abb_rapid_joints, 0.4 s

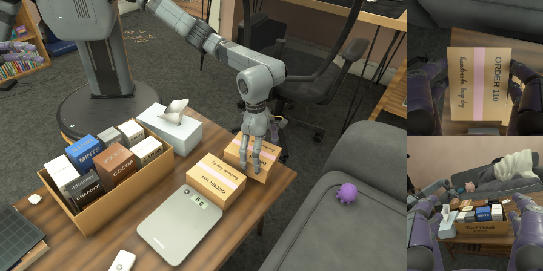R joints -11 36 4 130 -86 42 -125, 544 -73 343, 58 81 -7, 79 -58 -22, 151, tips 22 -87 176, 22 87 176, -22 87 176, -22 -87 176. L joints 40 51 -8 56 -143 88 -61, 688 676 93, 17 21 -96, 78 -63 0, 115, tips 22 75 176, 22 -60 176, -22 -60 176, -22 75 177. Torso joints 291. Camera 1269 421 755, -72 7 -70, 8 100 2
T_ROB_R: MoveAbsJ [-11.1,35.9,4.3,130.2,-86.0,42.5,-125.4], vmax, fine, tool0;
T_ROB_R: g_MoveTo 151.3;
T_ROB_R: Set_thumb [22.1,-87.4,176.0];
T_ROB_R: Set_index [22.1,87.2,176.1];
T_ROB_R: Set_middle [-22.1,87.2,176.1];
T_ROB_R: Set_ring [-22.1,-87.2,176.1];
T_ROB_L: MoveAbsJ [39.6,51.4,-7.7,56.3,-143.5,87.6,-61.1], vmax, fine, tool0;
T_ROB_L: g_MoveTo 115.5;
T_ROB_L: Set_thumb [22.1,74.5,176.2];
T_ROB_L: Set_index [22.1,-60.2,176.4];
T_ROB_L: Set_middle [-22.1,-59.6,176.4];
T_ROB_L: Set_ring [-22.1,74.7,177.4];
Set_torso [291.1];

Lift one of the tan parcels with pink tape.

T_ROB_R: MoveAbsJ [-11.3,35.9,4.4,130.2,-85.9,42.5,-125.5], vmax, fine, tool0;
T_ROB_L: MoveAbsJ [41.1,52.1,-8.1,56.9,-143.1,89.6,-61.1], vmax, fine, tool0;
T_ROB_L: g_MoveTo 100.5;
T_ROB_L: Set_thumb [22.1,63.1,177.9];
T_ROB_L: Set_index [22.1,-44.5,176.4];
T_ROB_L: Set_middle [-22.1,-44.6,176.1];
T_ROB_L: Set_ring [-22.1,61.1,179.6];
